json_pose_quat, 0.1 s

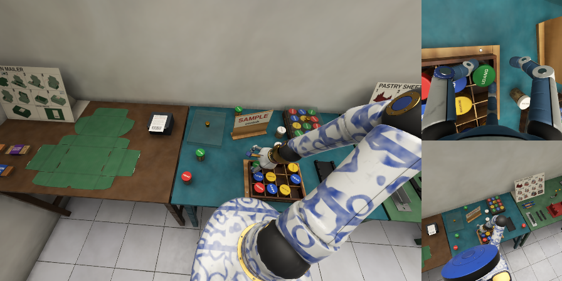R 422 -25 75, 32 23 -92, 84 -52 16, 59, tips 0 -35 148, 38 22 147, -27 17 148. Base. Camera 13 157 795, 58 5 -81, 8 -100 0
{"arm": {"position": [0.422, -0.025, 0.075], "rotation": [0.021, -0.848, -0.491, -0.201], "gripper": 0.059, "thumb": [0.000, -0.035, 0.148], "index": [0.038, 0.022, 0.147], "middle": [-0.027, 0.017, 0.148]}, "base": [0.000, 0.000, 0.000]}

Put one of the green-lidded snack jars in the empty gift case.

{"arm": {"position": [0.422, -0.025, 0.077], "gripper": 0.064, "thumb": [0.000, -0.039, 0.148], "index": [0.043, 0.025, 0.147], "middle": [-0.031, 0.019, 0.148]}}
